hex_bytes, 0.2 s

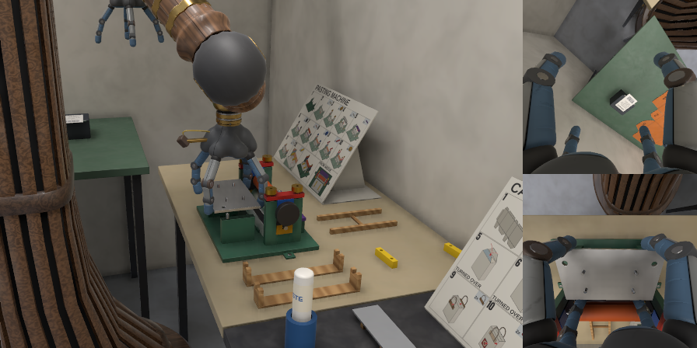R -69 502 1192, 0 100 0, 46 0 89, 156, tips 0 -90 180, 86 -1 179, -1 86 180, -85 0 179. L -468 222 1949, 0 100 0, 31 0 -95, 195, tips 0 110 179, 110 0 179, 0 -110 179, -110 0 179. Base. Camera 605, 1 35 94, 100 -2 0

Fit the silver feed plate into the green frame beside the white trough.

7EF816822800800800476800800800800800800800800800800800800800800800800800800000800800800800800800800800800800800800800800800
